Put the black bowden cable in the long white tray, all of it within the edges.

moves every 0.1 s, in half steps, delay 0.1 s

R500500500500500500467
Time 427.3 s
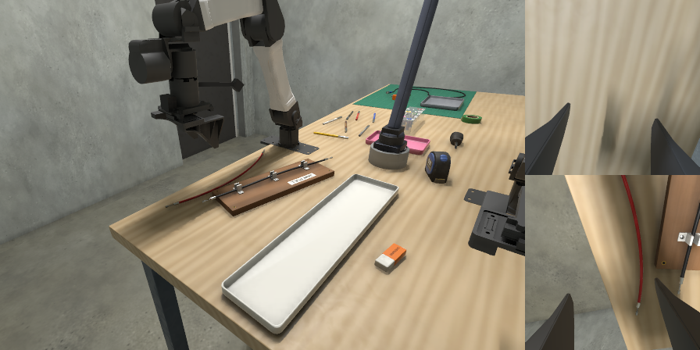C528 R464561409503600502574499433075 L572563309500600501574501433075

R522502501500504500500
R559506502499508502500
R595510505499512502500
R614510502498514503500
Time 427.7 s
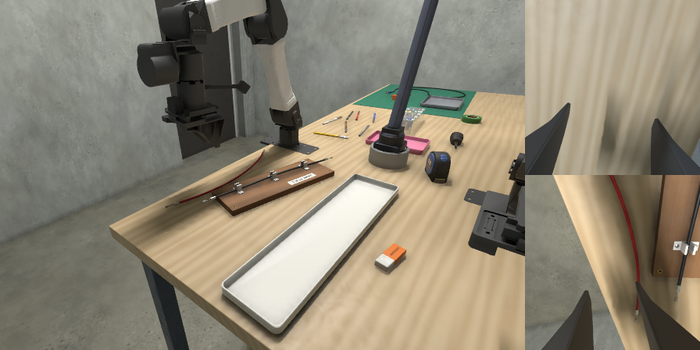C528 R471562410504600502572499430042 L572563309500600501574501433075

R617514502496514505500
R616518503498516503500
R609522506499516504500
R600524508500516503500
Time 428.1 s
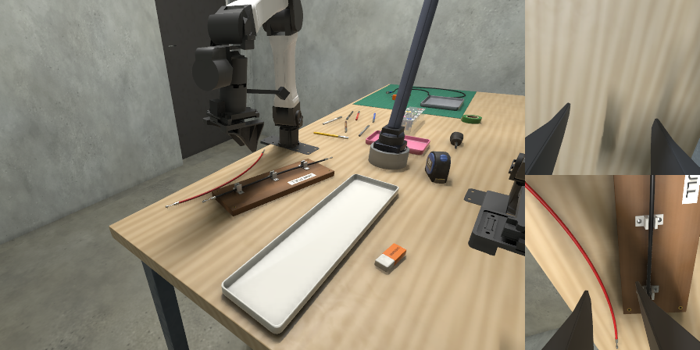C528 R492565410502600501565499424042 L572563309500600501574501433075

R587528509499516504500
R572528508499516504500
R556528505498512503500
R543526503498510503500
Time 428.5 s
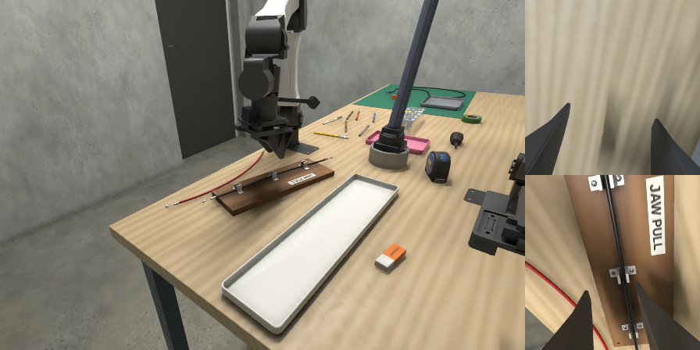C528 R507571411501600501558500418042 L572563309500600501574501433075

R526520502
hold
R504504501499502502500
hold
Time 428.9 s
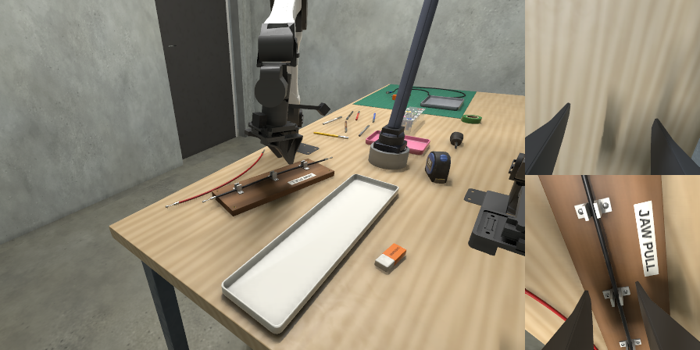C528 R512574411501600500555500417042 L572563309500600501574501433075

hold
R497510500
R493528500499498502500
R492540501
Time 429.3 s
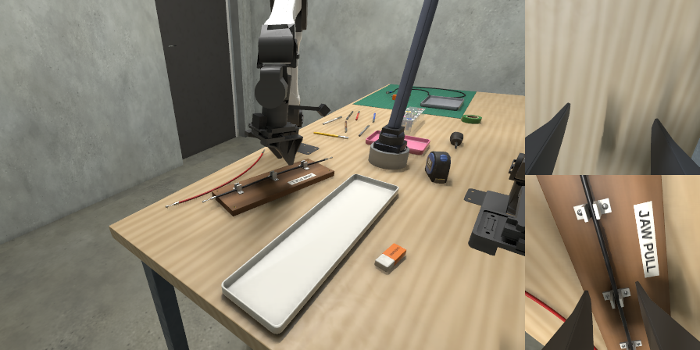C528 R511576411501600500555500417042 L572563309500600501574501433075

R493546502499496502500
R493542502502498501500
R495536504
R495526504
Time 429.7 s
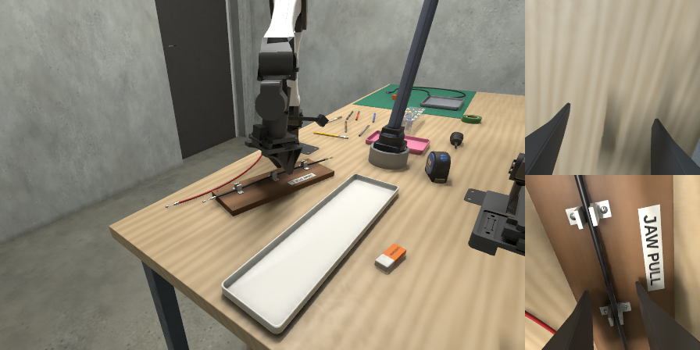C528 R511582411500600499556499417042 L572563309500600501574501433075

hold
R495510504
hold
R495508504502498501460
R495508504502498501460
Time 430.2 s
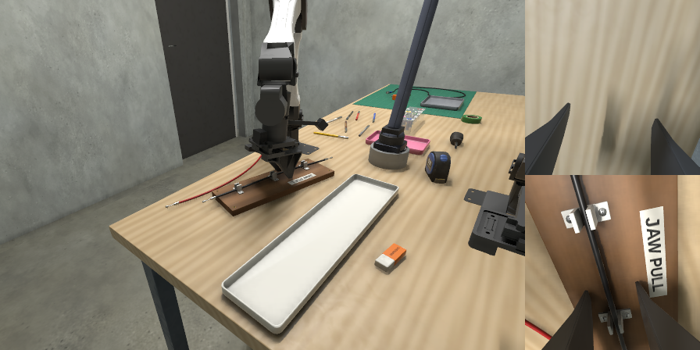C528 R511583411500600499557499418042 L572563309500600501574501433075

R495508504502500501460
hold
hold
R496508505502500501467
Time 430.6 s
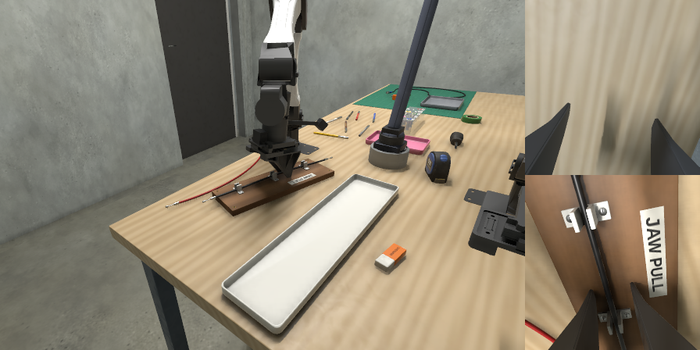C528 R511583411500600499557499418022 L572563309500600501574501433075

hold
hold
hold
R496490502
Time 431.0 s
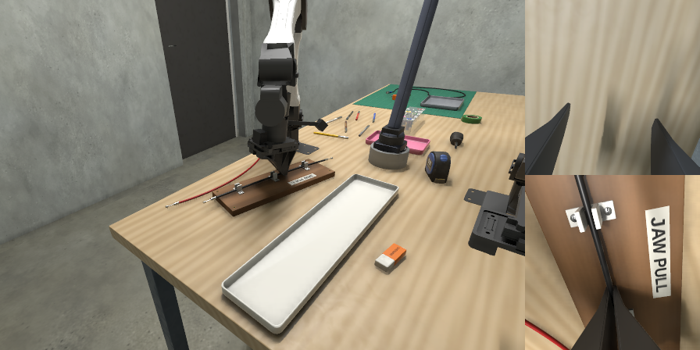C528 R511584411500600499557499418003 L572563309500600501574501433075

R497468500
R498438499
R498410493
R501408478
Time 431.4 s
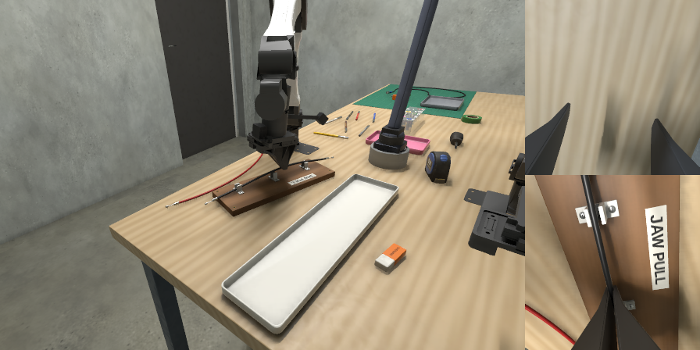C528 R511578412501600502557501418003 L572563309500600501574501433075

R511428463
R515458464
R511482479
R505496494503500500500
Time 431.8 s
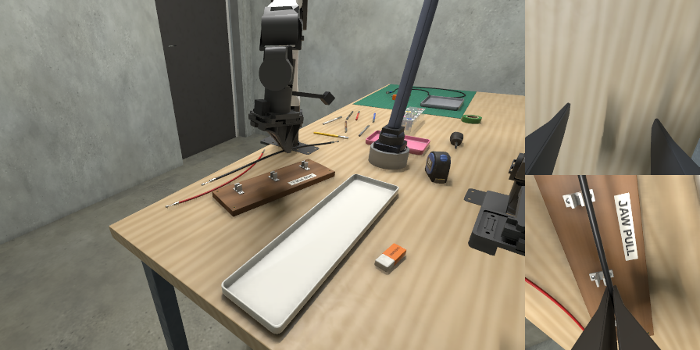C528 R513566406500600499557499418003 L572563309500600501574501433075

hold
hold
R501498496
hold
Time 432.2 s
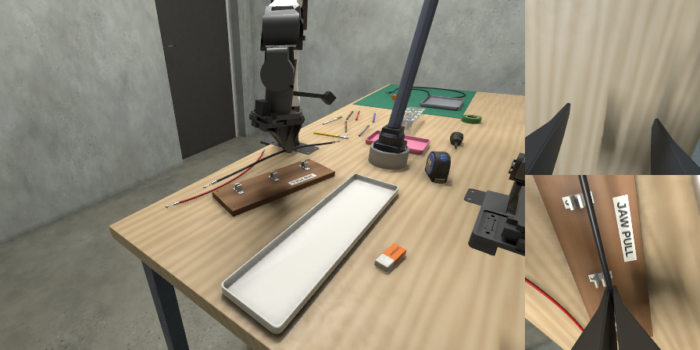C528 R513566406501600499557499418003 L572563309500600501574501433075

R507496480502498501500
R519492446502492501500
R534490413500486500500
R545492396500484500500
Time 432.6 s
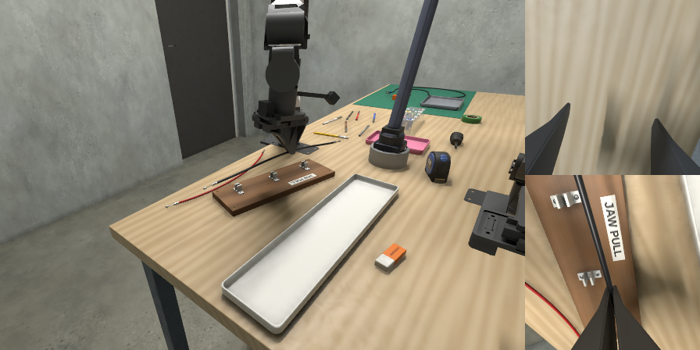C528 R515565401500600500560500420003 L572563309500600501574501433075

R552496393499484502500
R553500392496484502500
R552508393494484501500
R546518397492484501500
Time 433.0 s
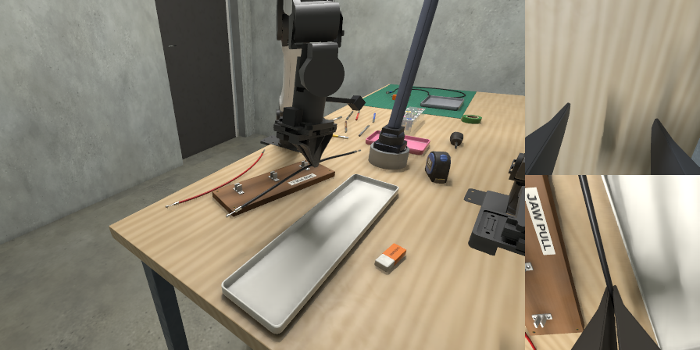C528 R524564380500600497568498427003 L572563309500600501574501433075

R539538409494486501500
R530566435504484501500
R520588457512486501500
R509590482512490501500
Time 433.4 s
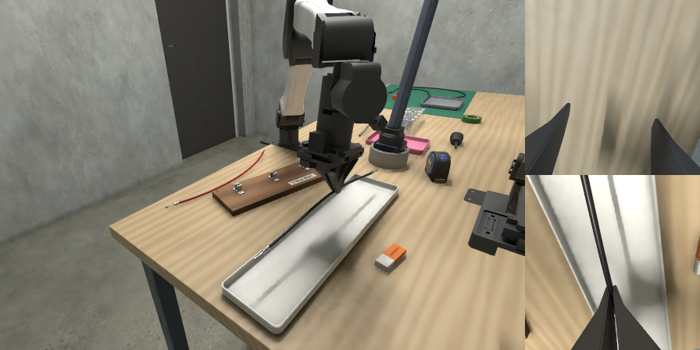C528 R530572365501600496574497433003 L572563309500600501574501433075

R503576492
R502562494502496501500
R504550495
hold
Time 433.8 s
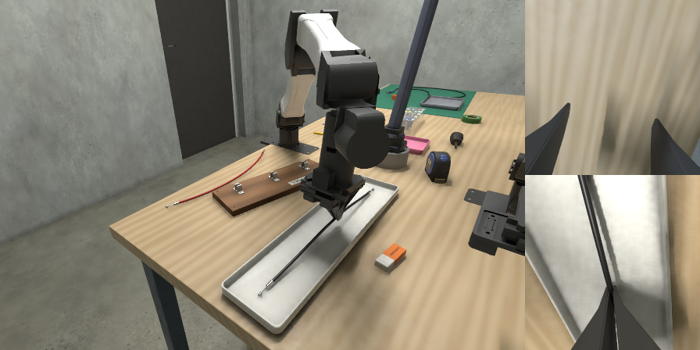C528 R531583363500600498575498434003 L572563309500600501574501433075

hold
hold
hold
hold
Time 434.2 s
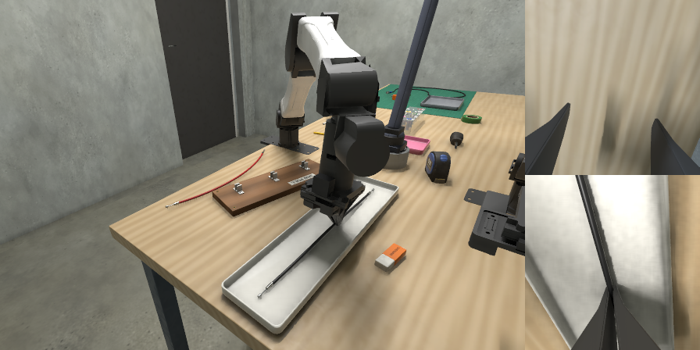C528 R531585363500600498575499434003 L572563309500600501574501433075

R501516506504498501533
hold
hold
hold
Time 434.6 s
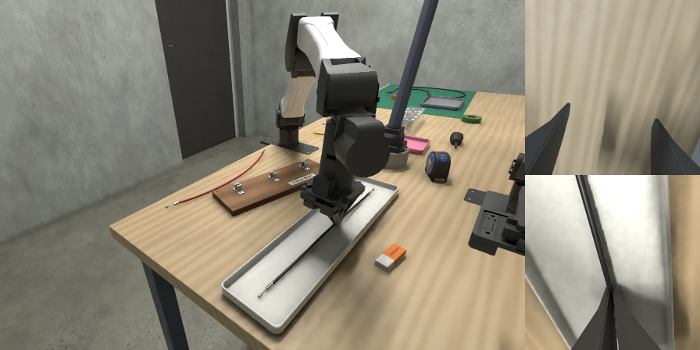C528 R531585363500600499575499434003 L572563309500600501574501433075

R501516506
hold
R501514506
R502492504500498500500
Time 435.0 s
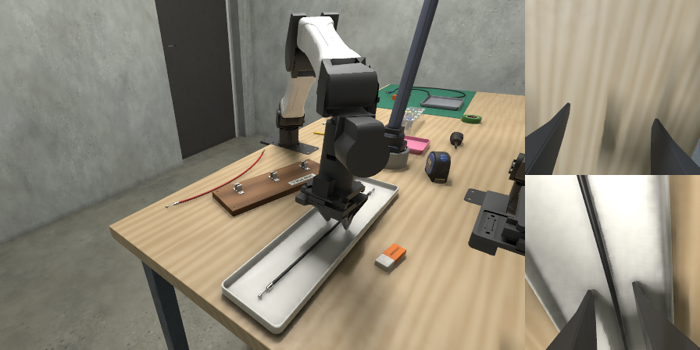C528 R531585363500600499575499434036 L572563309500600501574501433075

R504460505494498501500
R506424505487498500500
R508394503482498501500
R509388502480498500500
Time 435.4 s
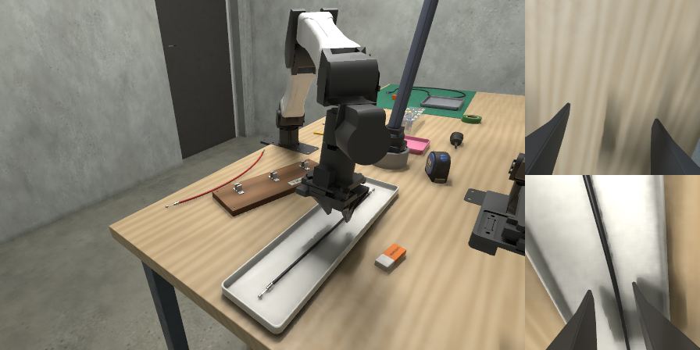C528 R531579363501600496575497434036 L572563309500600501574501433075

R510398497480498500500
R508426496484498501500
R506456499
hold
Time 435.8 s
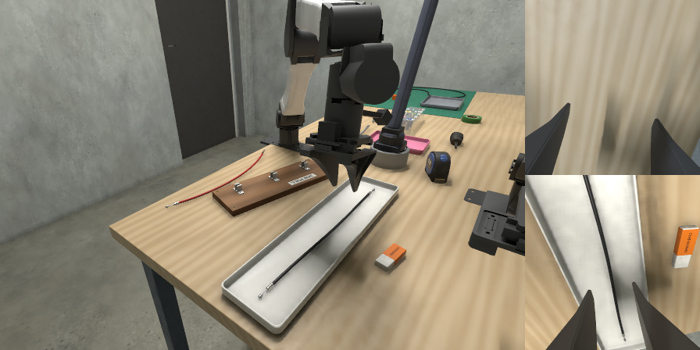C528 R532565363501599487576490436036 L572563309500600501574501433075

hold
hold
hold
hold
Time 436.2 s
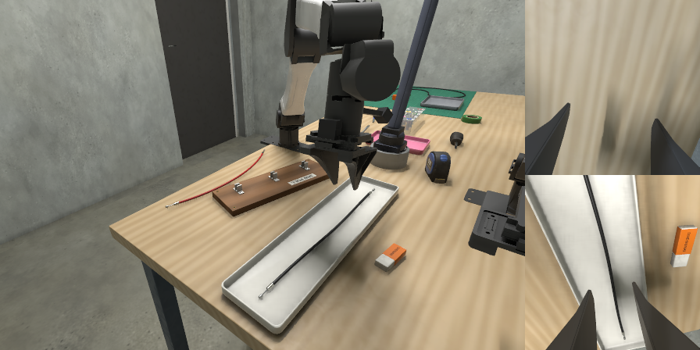C528 R532565363501599487576490436036 L572563309500600501574501433075

hold
hold
hold
hold
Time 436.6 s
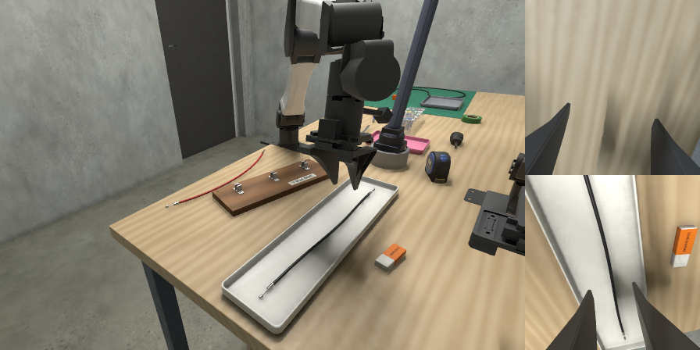C528 R532565363501599487576490436036 L572563309500600501574501433075

hold
hold
hold
hold
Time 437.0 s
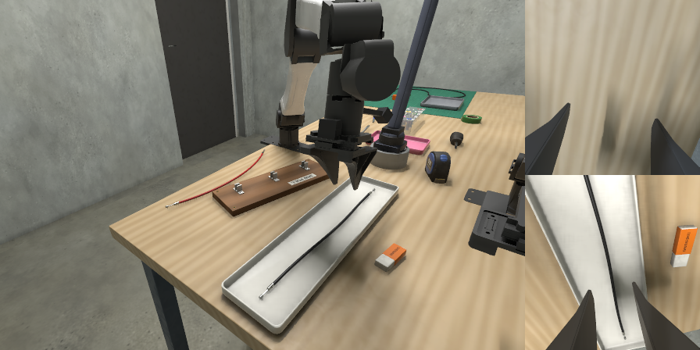C528 R532565363501599487576490436036 L572563309500600501574501433075

hold
hold
hold
hold
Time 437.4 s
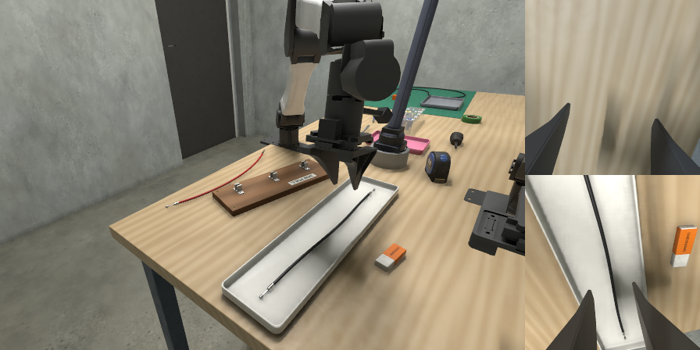C528 R532565363501599487576490436036 L572563309500600501574501433075

done
